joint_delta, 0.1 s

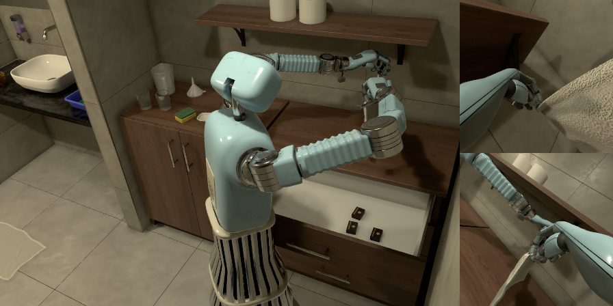R joints 105 41 -93 82 -24 16 129, 590 171 451, 11 32 -94, 32 88 34, 0, tips 15 81 126, 25 91 127, 7 94 128, -11 90 122, -27 93 106. L joints 72 78 -72 78 5 -6 93, 749 340 450, 55 -10 -83, -82 14 -56, 0, tips 14 -86 124, 24 -89 127, 6 -96 130, -11 -90 122, -27 -93 106. Torso joints 410. Camera -218 -1079 1314, 16 79 -60, 96 -27 -11

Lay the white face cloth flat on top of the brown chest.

R480501536501408512572500t503521491i497488496m499489497r500501500l500501500 L501504500503501501500500t504484492i499510495m500512494r500500500l500499500 T497
